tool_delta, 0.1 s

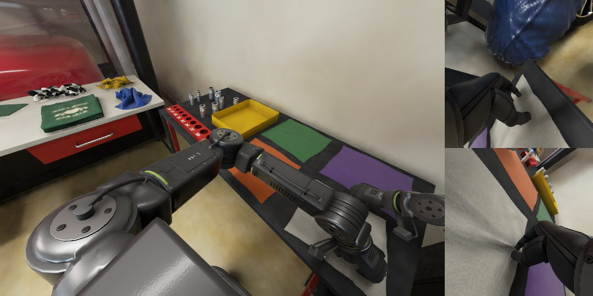R 451 498 242, 21 97 15, -58 -1 81, 0, tips 13 33 103, 14 46 104, 6 38 53, -9 36 47, -18 35 43. L 320 469 70, 19 96 18, -68 0 74, 22, tips 12 -16 104, 13 -63 105, 5 -36 62, -8 -34 55, -18 -33 50. Base. Head 36 44. Camera 510, 0 69 72, 100 0 0

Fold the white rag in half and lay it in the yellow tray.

R500500502t501510496i502491496m500500501r500499500l500500500 L503523510499500496503t500503500i500498500m500500501r500500500l500500500 B500500500
